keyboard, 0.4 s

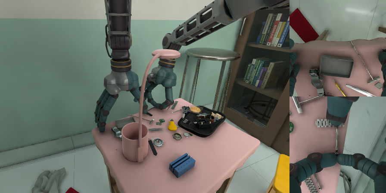R 65 438 721, -20 97 -10, -69 -6 72, 0, tips 0 -16 209, 37 124 232, 0 10 209, -37 124 232. L -99 416 599, -2 100 1, 87 1 50, 202, tips 0 119 232, 37 -117 235, 0 -117 234, -37 -117 234. Camera 444, 0 46 89, 100 -1 0

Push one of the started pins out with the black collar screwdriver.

R> d4 r1 w1 L> a1 x9
